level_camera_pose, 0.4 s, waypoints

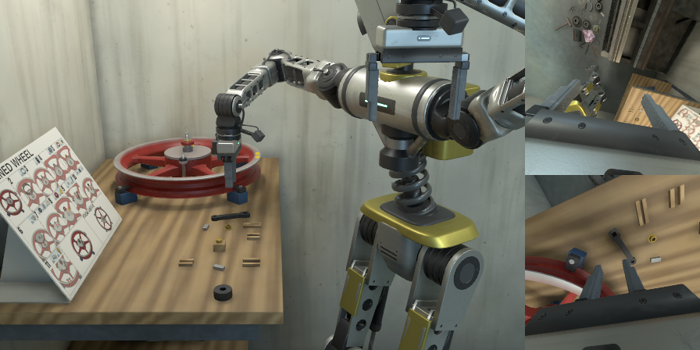R -94 517 1479, 0 100 0, -12 0 -99, 36. L 218 183 820, 0 100 0, -100 0 -3, 110. Base. Camera 616, 0 32 95, 100 1 0
R477629620500600500488500401036 L554546455500600500400500497110 B500500500

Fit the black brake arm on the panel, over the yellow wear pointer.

R481642613500600500542500409036
